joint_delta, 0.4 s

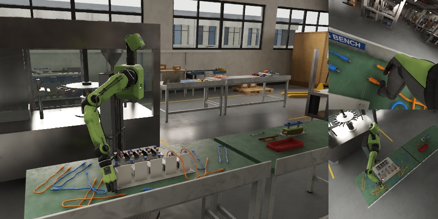R joints -51 69 67 -4 126, 211 -671 886, 18 14 -97, 49 -87 -3, 9, tips 17 30 106, 18 64 107, 6 43 74, -10 40 66. Torso joints 859. Base. Camera 734 -1804 1629, -23 94 -24, 97 24 1

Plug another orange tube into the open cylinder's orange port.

R533467437608515499t500500500i500500500m500500499r500500500 B500500500
